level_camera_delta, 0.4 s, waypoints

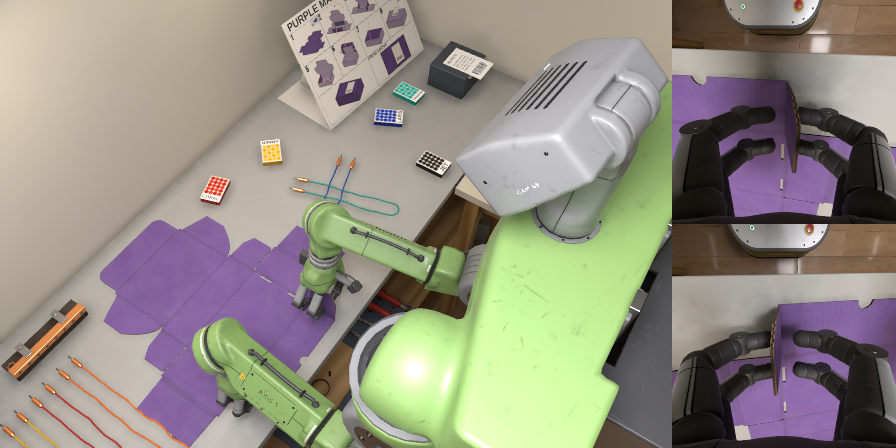R -42 1228 672, -8 99 -12, -56 -15 -82, 17, tips 18 -16 130, 18 16 130, -18 16 130, -18 -16 129. L -169 1230 485, 8 99 11, -56 14 -82, 16, tips 18 16 130, 18 -16 130, -18 -16 130, -18 16 130. Base. Camera 2043, 0 81 58, 100 0 0

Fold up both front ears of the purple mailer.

R501498499499500501504t500498501i500502501m500502501r500497502 L501498500502500500503t500501501i500499501m500499501r500503501 B500500500
